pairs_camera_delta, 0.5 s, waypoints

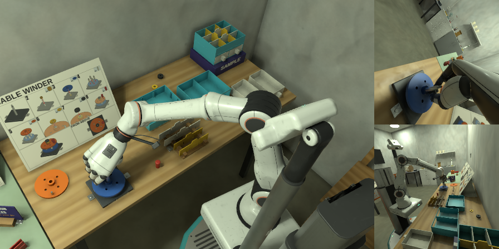R -315 190 1204, -42 50 76, -44 62 -65, 2, tips 21 50 176, 23 83 178, 9 64 89, -14 61 80, -31 59 72. Base. Camera 1913, 7 -64 -77

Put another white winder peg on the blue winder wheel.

position x=+0 y=+0 z=+0 grip=+6 thumb thumb_x=+1 thumb_y=-4 thumb_z=+0 index index_x=-1 index_y=+4 index_z=+0 middle middle_x=+0 middle_y=-1 middle_z=+6 ring ring_x=+0 ring_y=-1 ring_z=+5 little little_x=+1 little_y=-3 little_z=+5 | base forward=+0 left=+0 turn_left=+0.0
